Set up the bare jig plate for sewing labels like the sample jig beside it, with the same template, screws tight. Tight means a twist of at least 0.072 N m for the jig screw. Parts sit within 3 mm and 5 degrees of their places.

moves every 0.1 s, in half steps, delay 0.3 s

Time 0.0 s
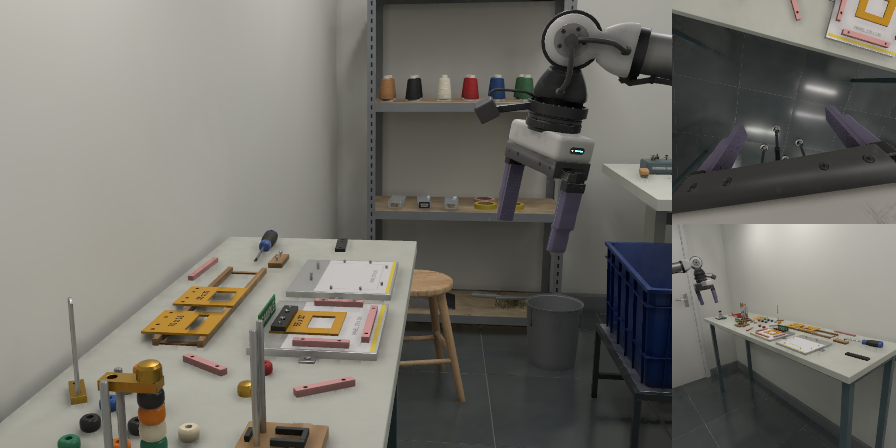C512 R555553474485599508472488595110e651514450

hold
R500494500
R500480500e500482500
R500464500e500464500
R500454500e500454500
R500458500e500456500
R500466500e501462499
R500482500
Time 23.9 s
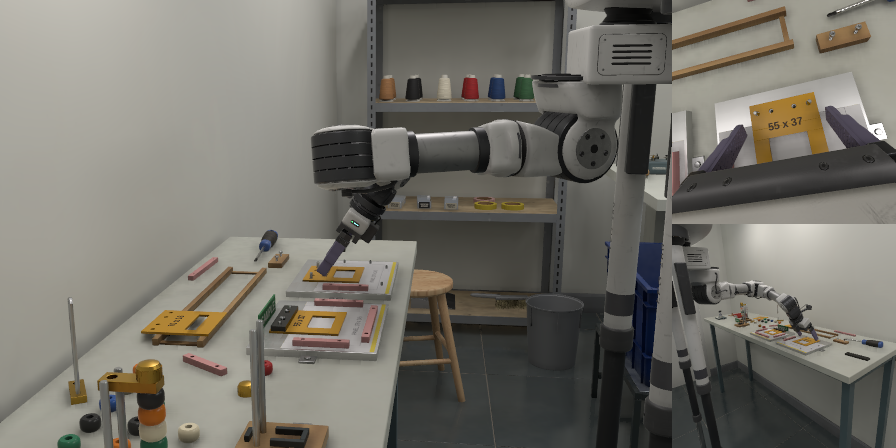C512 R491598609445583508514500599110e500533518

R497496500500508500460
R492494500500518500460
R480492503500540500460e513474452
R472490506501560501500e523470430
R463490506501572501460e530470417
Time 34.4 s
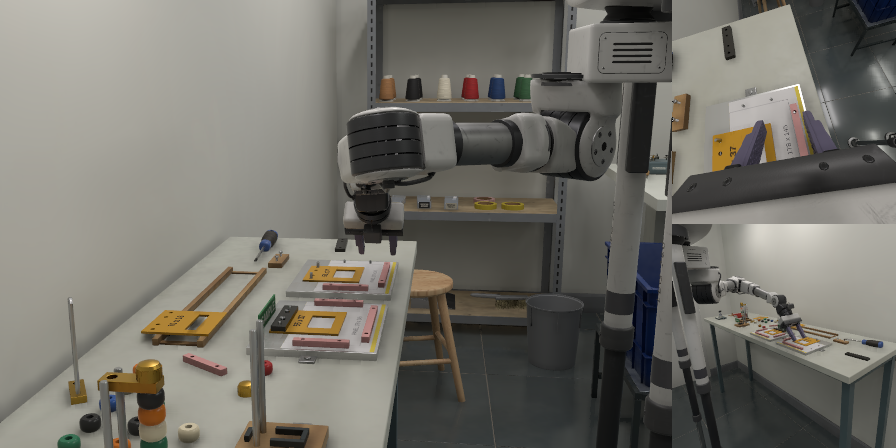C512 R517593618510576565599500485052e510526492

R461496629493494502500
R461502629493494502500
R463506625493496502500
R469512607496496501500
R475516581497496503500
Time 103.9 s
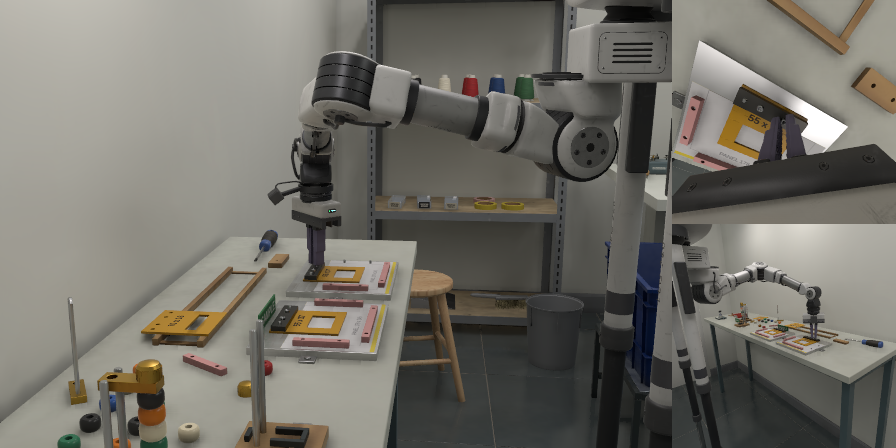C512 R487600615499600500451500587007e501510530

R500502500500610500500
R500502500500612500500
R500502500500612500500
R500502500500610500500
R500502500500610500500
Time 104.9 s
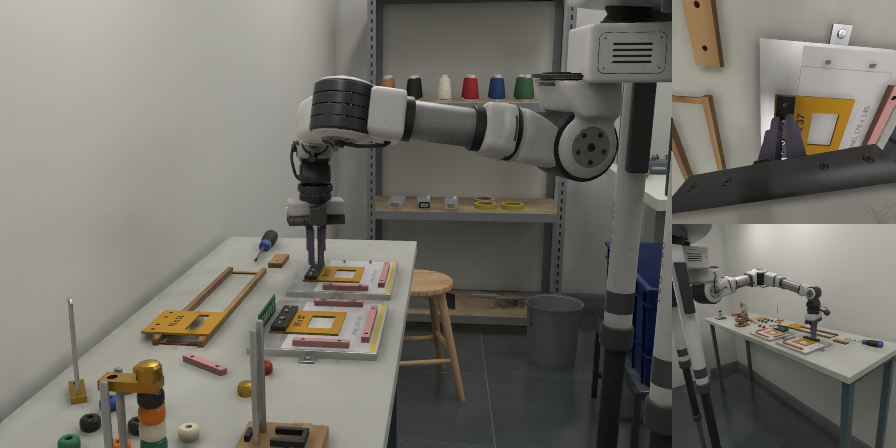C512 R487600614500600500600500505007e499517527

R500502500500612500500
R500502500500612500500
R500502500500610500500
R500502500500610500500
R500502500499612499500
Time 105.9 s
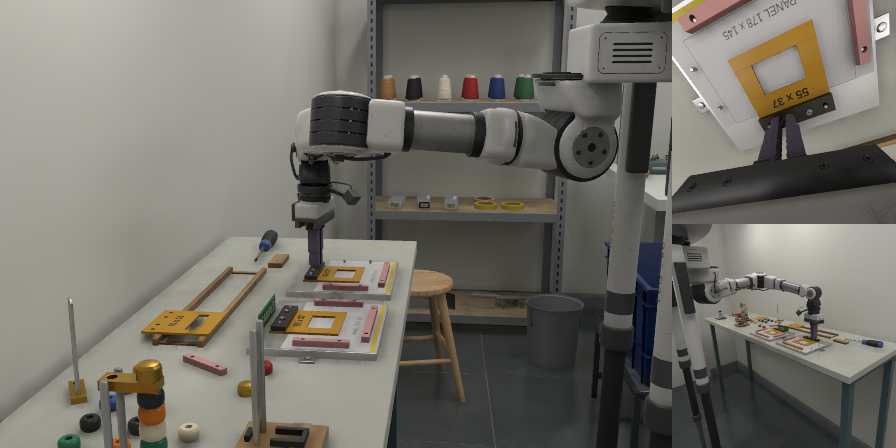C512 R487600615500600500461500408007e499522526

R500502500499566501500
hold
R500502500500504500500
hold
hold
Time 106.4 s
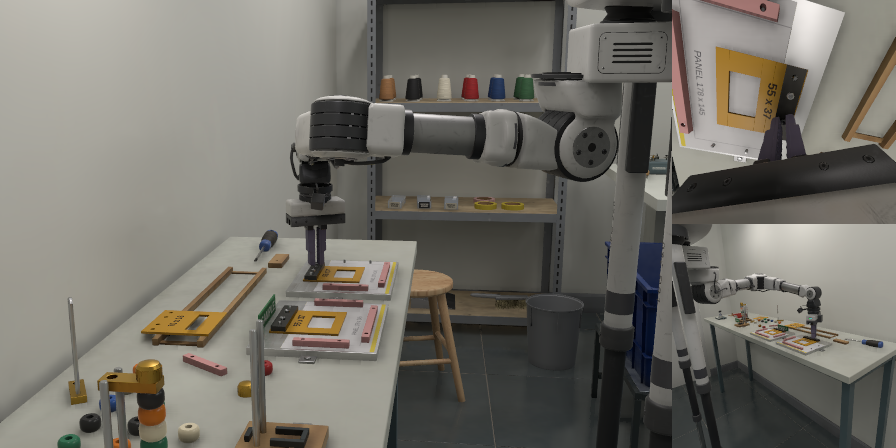C512 R487600615500600500404500472007e499524526

R500502500500500500510
R500502500500500500505
hold
R500502500500498500500
hold
R500500500
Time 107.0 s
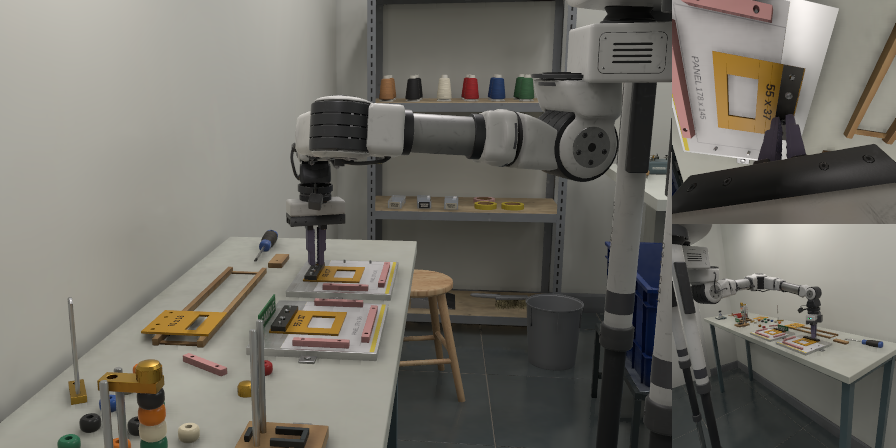C512 R487600615500600500403500475007e499524526

R500498500500492500500
R500498500500454500500
R500500500500410500500
R500500500500390500500
R500500500500386500500
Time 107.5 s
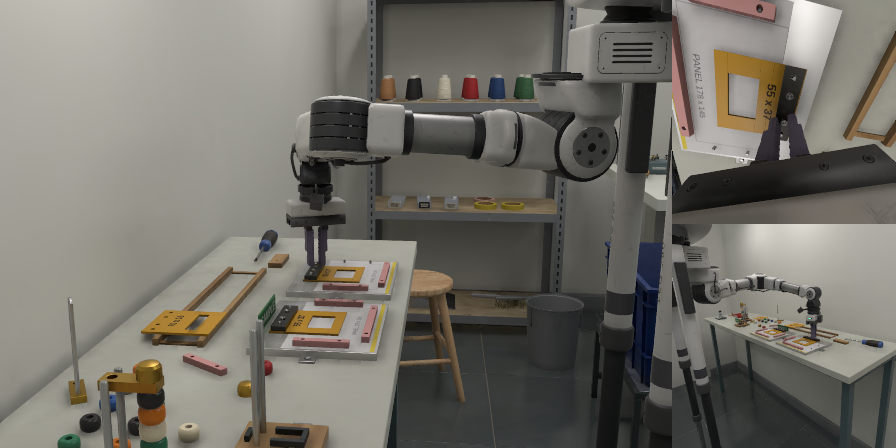C512 R487600614500600500405500469012e499524526

R500500500501386499500
R500500500501386499500
R499500499500386500500
R500500500500386500500
R500500500500384500500
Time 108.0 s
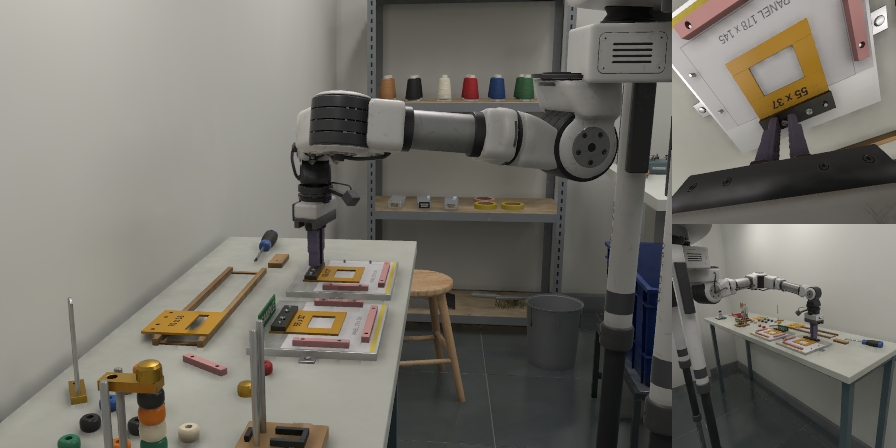C512 R487600615500600500475500403012e499522526

R500500500500384500500
R500500500501386499500
R500500500501386499500
R500500500500386500500
R500500500500386500500e500498503
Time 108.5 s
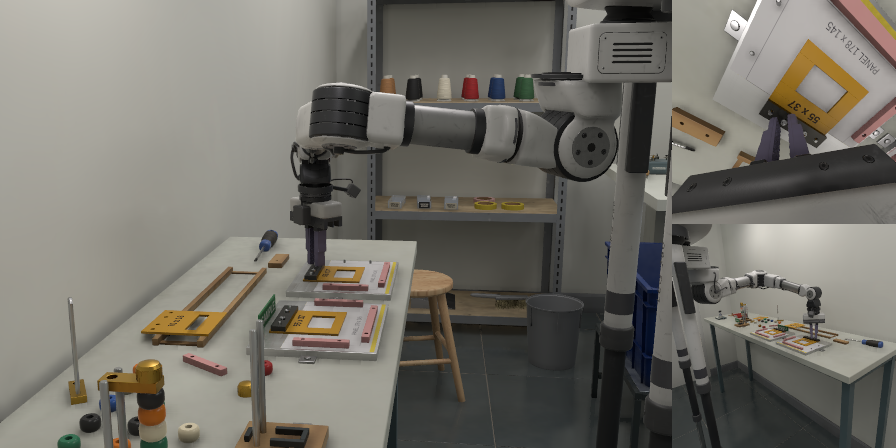C512 R487600614500600500571500430012e499519527

R500500500500386500500
R500500500500386500500
R500498500500386500500
R500500500501386501500
R500500500500386500500
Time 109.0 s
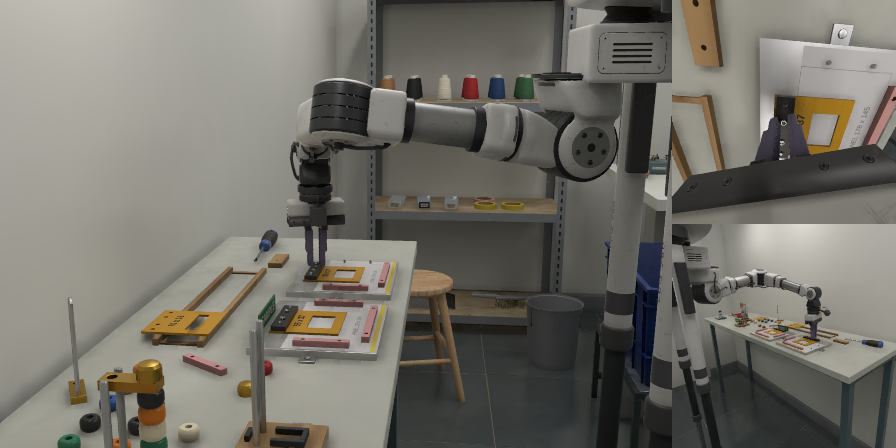C512 R487600614500600500596500526012e499518527

R500500500500386500500
R500500500500384500500
R501500501500386500500
R500500500500386500500
R500500500500386500500
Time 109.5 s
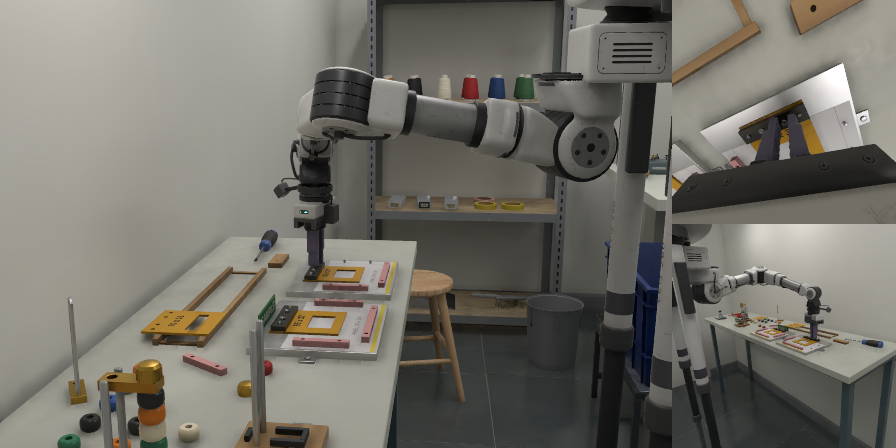C512 R486600614500600500526500597012e500514528

R500500500500386500500
R500500500500386500500
R500500500501384501500
R500500500501392501500
R500500500501432499500
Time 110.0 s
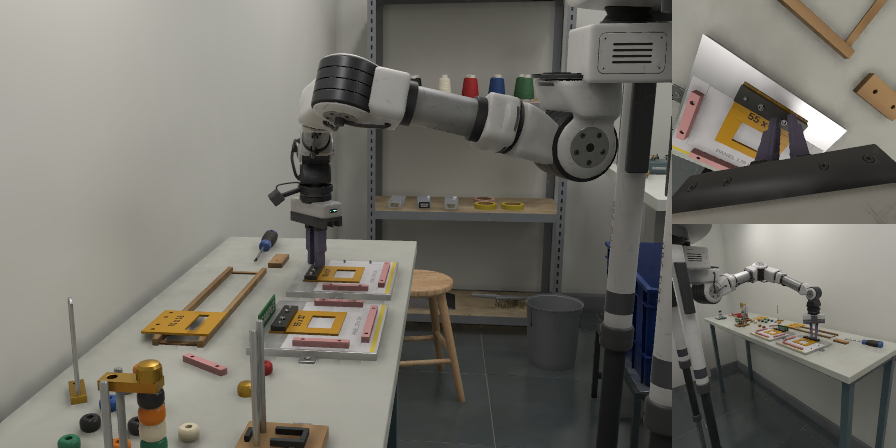C512 R487600614500600499430500571012e501510530

hold
R500500500500496500500
hold
hold
R500500500500500500487
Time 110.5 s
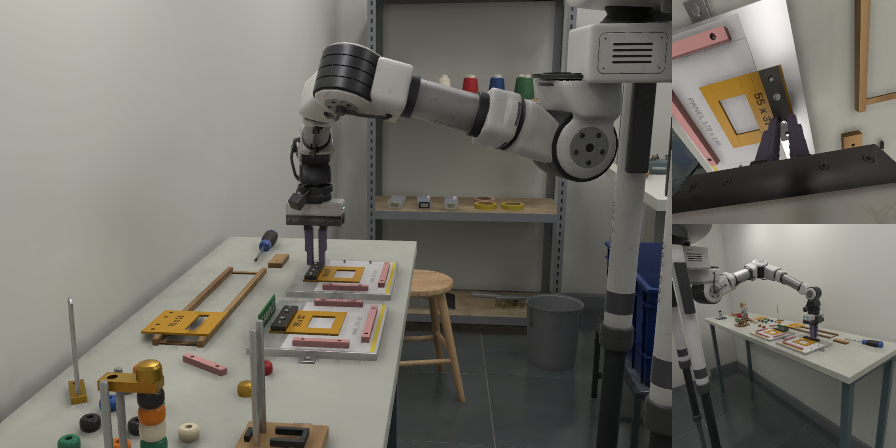C512 R487600614500600500401500517012e501506532

hold
hold
hold
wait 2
R500500500500508500500
R500500500500548500500
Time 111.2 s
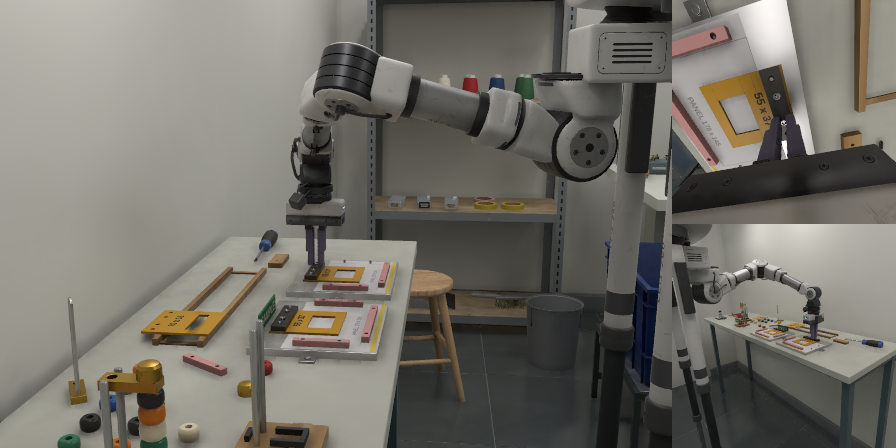C512 R487600615500600500401500516008e501506532

R500500500500588500500
R500500500500610500500
R500500500500614500500
R500500500500614500500
R500500500499614501500
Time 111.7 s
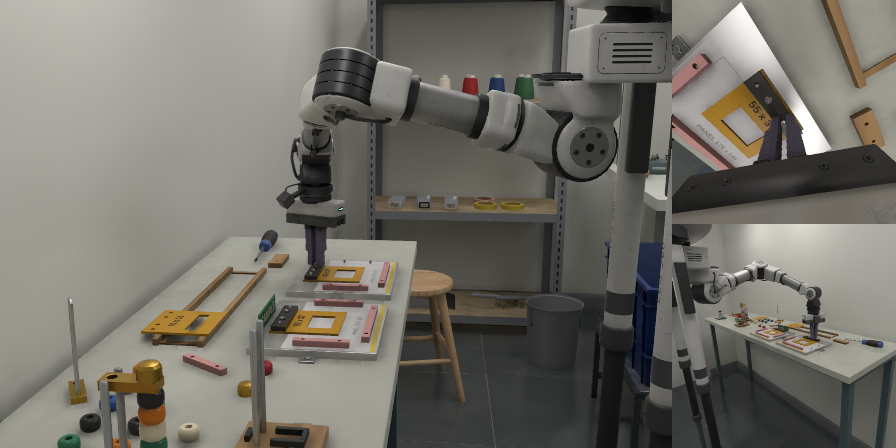C512 R487600615500600500417500556008e501508531

R500500500500614500500
R500500500500614500500
R500500500500614500500
R500500500500614500500
R500500500500614500500
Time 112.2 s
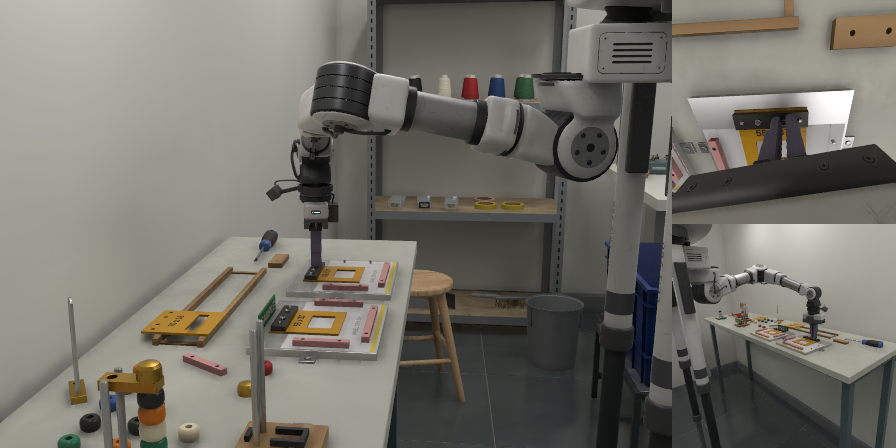C512 R487600614500600500507500600008e500512529

R500500500500614500500
R500500500500614500500
R500500500500616500500
R500500500500616500500
R500500500500614500500
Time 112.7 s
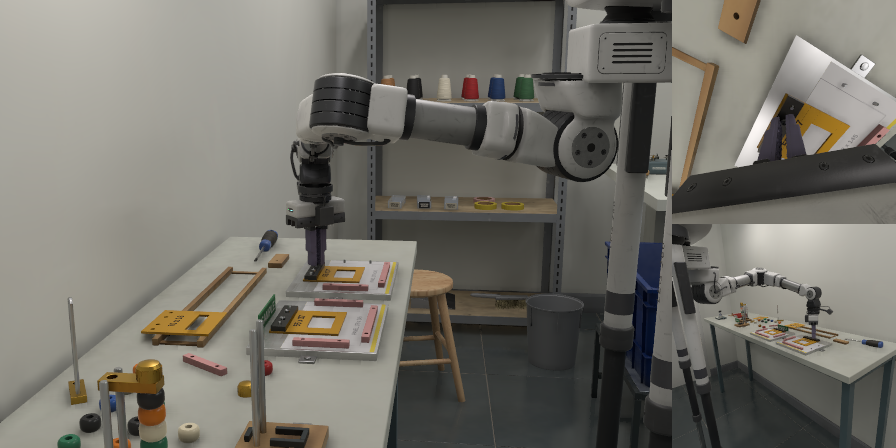C512 R487600614500600500590500544008e499516528

R500500500500614500500
R500500500500614500500
R500500500500614500500
R500500500500614500500
R500500500499614501500
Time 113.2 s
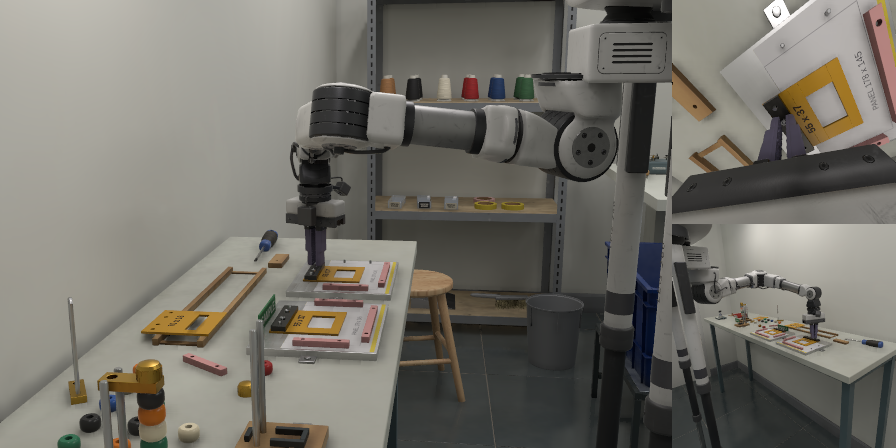C512 R487600614500600500583500444008e499519527

R500500500499614501500
R500500500500614500500
R500500500500614500500
R500500500500616500500
R500500500500616500500
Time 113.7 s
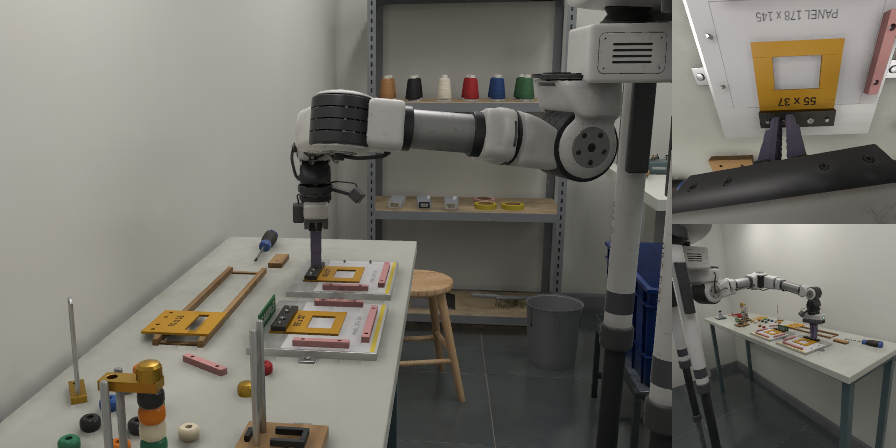C512 R487600614500600500494500400008e499522526

R500500500500614500500
R500500500499606501500
R500500500499568501500
R500500500500526500500
hold
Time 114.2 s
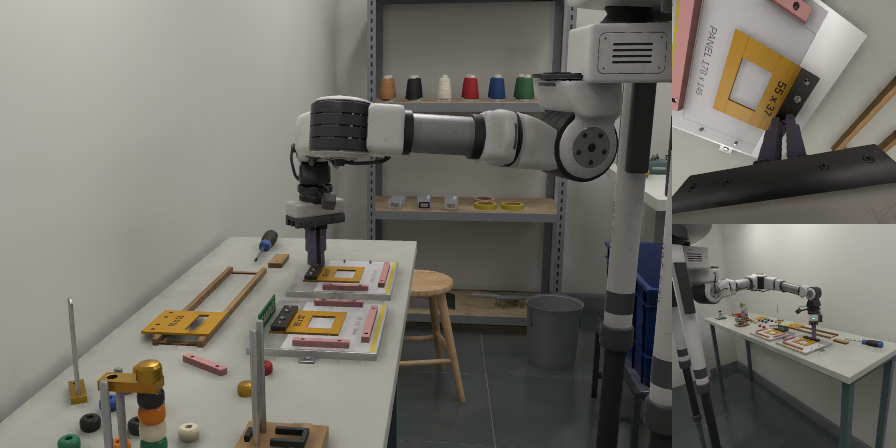C512 R487600615500600500411500455008e499524526

hold
R500500500500500500510
R500500500500500500505
hold
hold
hold
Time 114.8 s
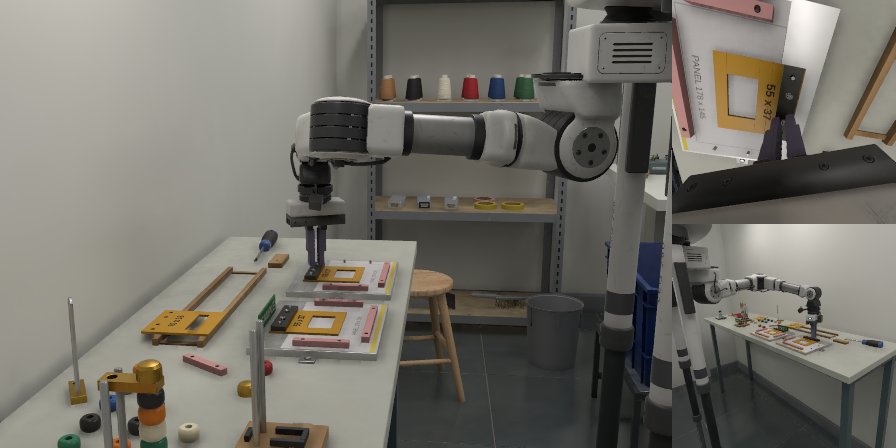C512 R487600615500600500404500474008e499524526

hold
R500500500500492500500
R500500500500454500500
R500500500500412500500
R500500500500390500500
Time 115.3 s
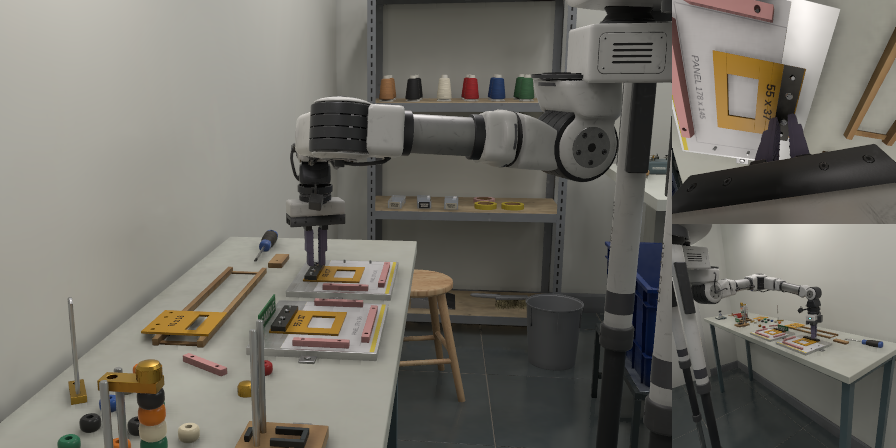C512 R487600615500600500404500474013e499524526

R500500500500386500500
R500500500500386500500
R500500500501386499500
R500500500501386499500
R500500500500386500500
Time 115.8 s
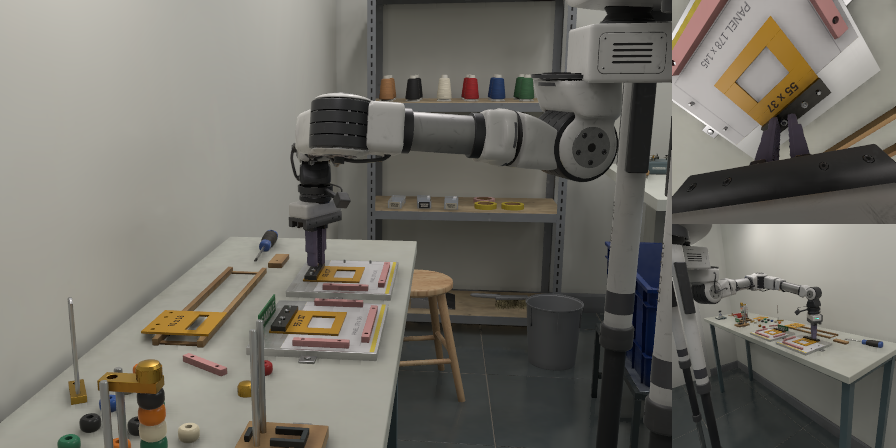C512 R487600614500600500447500415013e499523526

R500500500500386500500
R500500500500384500500
R500500500500384500500
R500500500500386500500
R500500500501386499500
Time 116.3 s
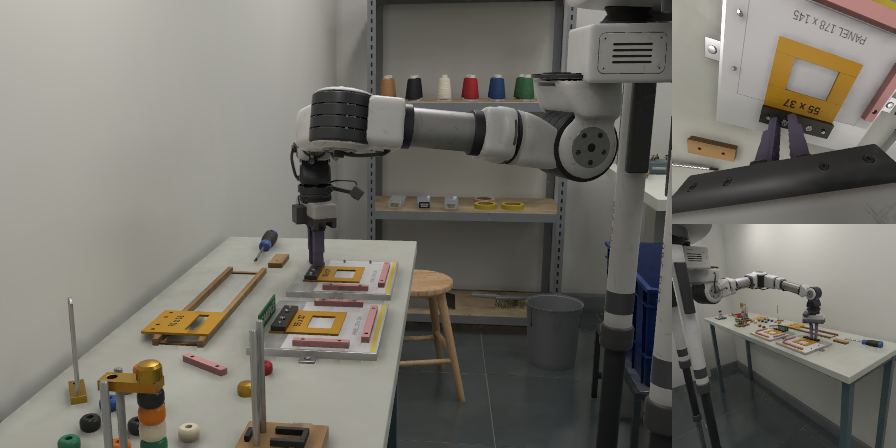C512 R487600615500600500546500411013e499520527

R500500500501386499500e500498500
R500500500500386500500
R500500500500386500500
R500500500500386500500
R500498500500386500500
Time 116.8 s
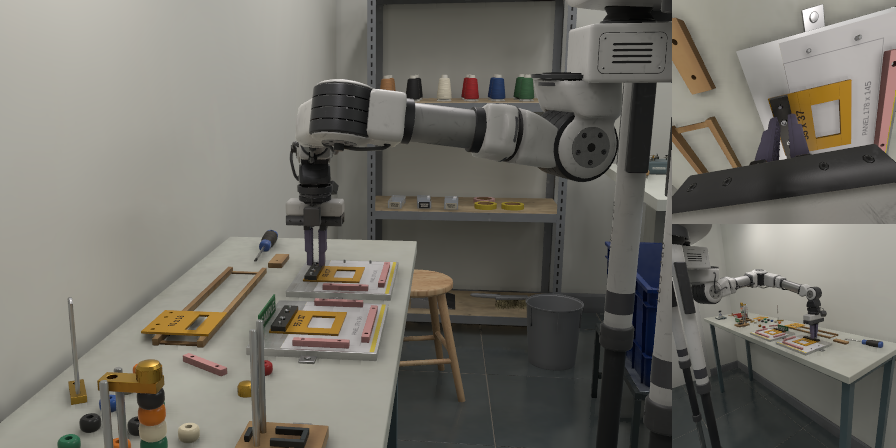C512 R487600615501600500600499495013e499518527

R500500500500386500500
R501500499500386500500
R500500500500386500500
R500500500500386500500
R500500500500384500500
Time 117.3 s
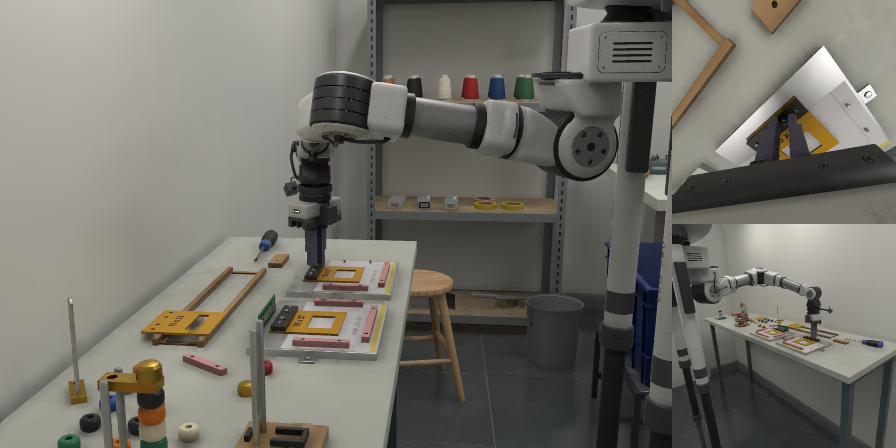C512 R487600614500600500554500584013e499515528

R500500500500384500500
R500500500500386500500
R500500500500386500500
R500500500500386500500
R500500500500394500500
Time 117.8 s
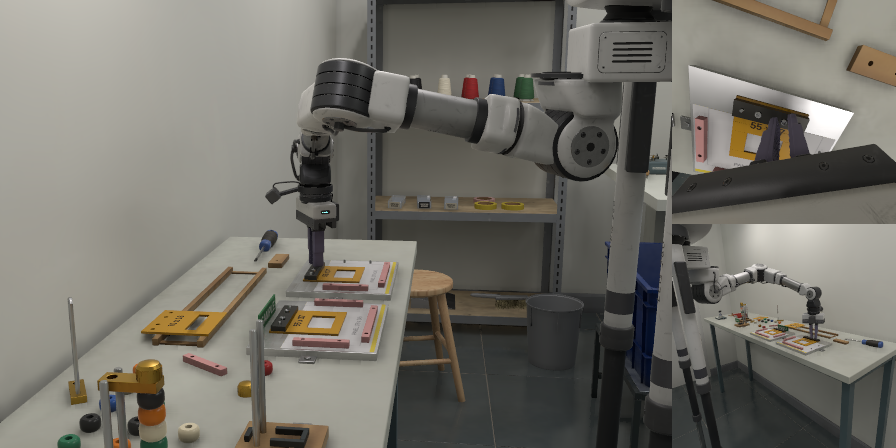C512 R487600614500600500454500589013e500511530

R500500500500432500500
R500500500500474500500
R500500500
hold
R500500500500500500487
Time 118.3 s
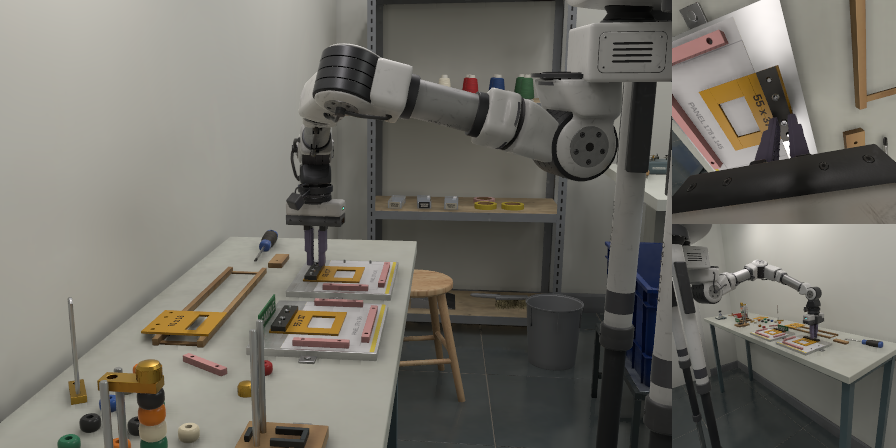C512 R487600614500600500402500519013e501506532

hold
hold
hold
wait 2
R500500500500508500500
R500500500500546500500
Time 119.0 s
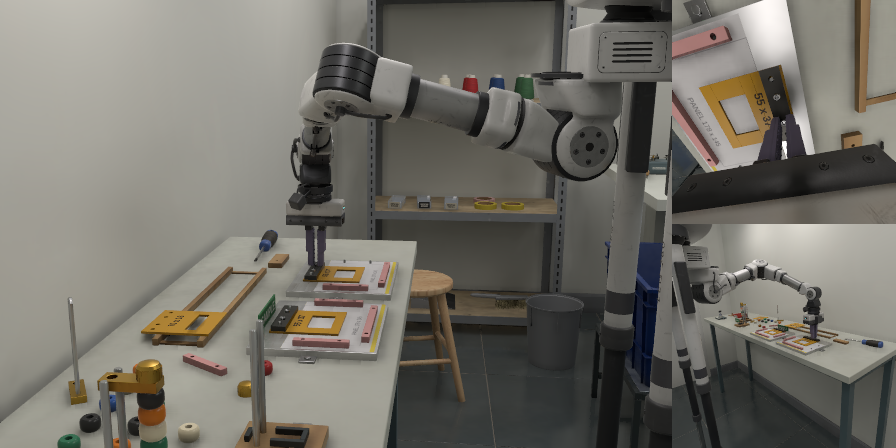C512 R487600614500600500401500517008e501506532

R500500500500588500500
R500500500500610500500
R500500500500614500500
R500500500500614500500
R500500500500614500500
